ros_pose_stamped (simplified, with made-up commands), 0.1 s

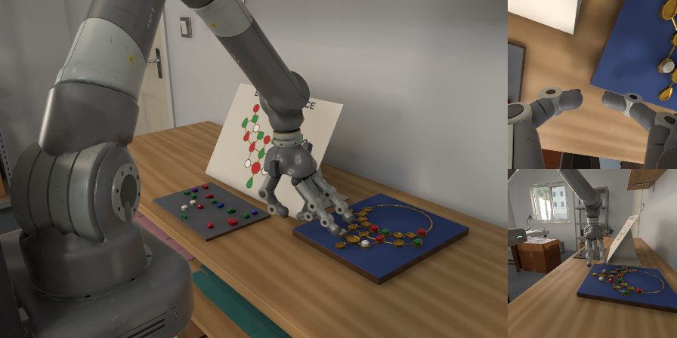R 555 134 848, 2 -7 -100, 24 -97 7, 23, tips 0 -24 158, 30 124 157, 0 22 161, -30 122 160. Camera -102 -517 1324, 60 71 -36, 76 -65 -3
pose: {position: {x: 0.5554, y: 0.1345, z: 0.8483}, orientation: {x: 0.992, y: 0.120, z: 0.006, w: 0.036}}
gripper: {position: 0.0233}
thumb: {thumb_x: 0.0000, thumb_y: -0.0243, thumb_z: 0.1582}
index: {index_x: 0.0303, index_y: 0.1243, index_z: 0.1573}
middle: {middle_x: 0.0000, middle_y: 0.0222, middle_z: 0.1605}
ring: {ring_x: -0.0303, ring_y: 0.1218, ring_z: 0.1596}

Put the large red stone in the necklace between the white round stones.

pose: {position: {x: 0.5264, y: 0.1866, z: 0.8451}, orientation: {x: 0.992, y: 0.122, z: 0.004, w: 0.034}}
thumb: {thumb_x: 0.0000, thumb_y: -0.0246, thumb_z: 0.1587}
index: {index_x: 0.0303, index_y: 0.1241, index_z: 0.1573}
middle: {middle_x: 0.0000, middle_y: 0.0223, middle_z: 0.1604}
ring: {ring_x: -0.0303, ring_y: 0.1253, ring_z: 0.1562}
